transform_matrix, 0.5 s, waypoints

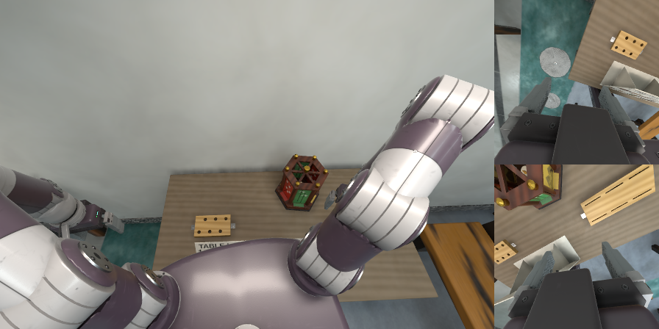R 223 -400 325, 1 -1 -100, -48 -88 0, 94. L 278 360 407, -1 -1 -100, 0 -100 1, 94. Base. Camera 11 -15 1020, 55 -12 -83, -21 -98 0
right matrix: 0.880 -0.475 0.006 0.223 -0.475 -0.880 -0.006 -0.400 0.009 0.003 -1.000 0.325; gripper: 0.094
left matrix: 1.000 -0.001 -0.008 0.278 -0.001 -1.000 -0.005 0.360 -0.008 0.005 -1.000 0.407; gripper: 0.094
base: 0.000 0.000 0.000

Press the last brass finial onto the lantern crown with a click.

done
